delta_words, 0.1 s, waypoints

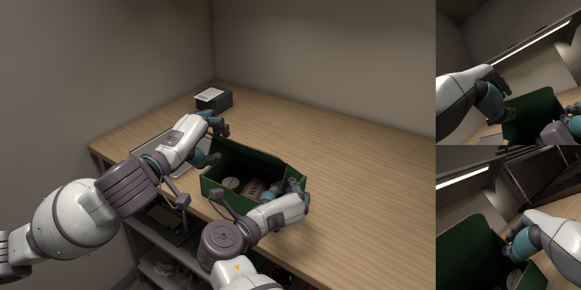R 140 538 595, 24 27 93, 96 -19 -19, 0, tips 24 47 153, 31 71 157, 6 65 153. L -19 414 609, 50 62 60, -25 77 -59, 37, tips 22 -29 153, 30 -86 155, 5 -87 154. Base. Camera 660, -3 56 83, 100 5 0

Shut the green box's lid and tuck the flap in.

R down 3 away 1 tipnear 1 ccw 1 close 1t499514495i499483494m500500500 L right 19 up 13 near 5 tipaway 5 cw 2 tipleft 7 open 1t500501500i500499500m500500500 B500500500
